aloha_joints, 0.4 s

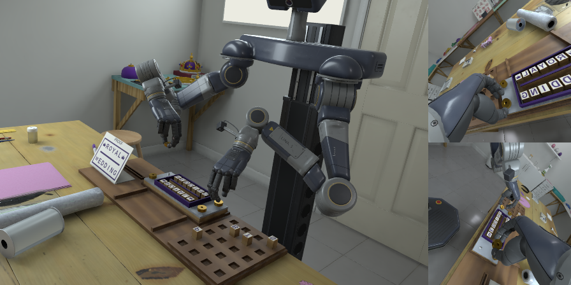R joints 51 58 -60 102 91 -99 -47, 409 -150 150, 0 -1 -100, -2 100 -1, 20, tips 15 29 124, 24 63 125, 6 64 125, -10 43 55, -22 42 50. L joints 39 39 -89 125 2 -108 69, 402 101 73, 6 1 -100, -98 -21 -6, 28, tips 15 -25 125, 23 -68 125, 6 -68 126, -10 -40 66, -21 -39 59. Torso joints 487. Base. Camera 1062 742 530, -66 -69 -32, -74 66 10
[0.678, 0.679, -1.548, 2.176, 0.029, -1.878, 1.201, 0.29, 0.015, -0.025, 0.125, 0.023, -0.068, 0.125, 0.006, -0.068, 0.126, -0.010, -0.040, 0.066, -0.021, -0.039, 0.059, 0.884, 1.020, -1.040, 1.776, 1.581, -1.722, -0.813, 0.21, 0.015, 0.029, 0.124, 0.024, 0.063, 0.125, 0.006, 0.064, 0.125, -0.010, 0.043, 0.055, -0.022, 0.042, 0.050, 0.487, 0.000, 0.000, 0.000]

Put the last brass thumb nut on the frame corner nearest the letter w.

[0.680, 0.679, -1.549, 2.177, 0.029, -1.876, 1.200, 0.29, 0.015, -0.025, 0.125, 0.023, -0.068, 0.125, 0.006, -0.068, 0.126, -0.010, -0.041, 0.065, -0.021, -0.039, 0.059, 0.927, 0.893, -1.129, 1.781, 1.471, -1.675, -0.908, 0.05, 0.016, 0.037, 0.122, 0.023, 0.060, 0.124, 0.006, 0.061, 0.124, -0.010, 0.043, 0.055, -0.021, 0.041, 0.051, 0.487, 0.000, 0.000, 0.000]
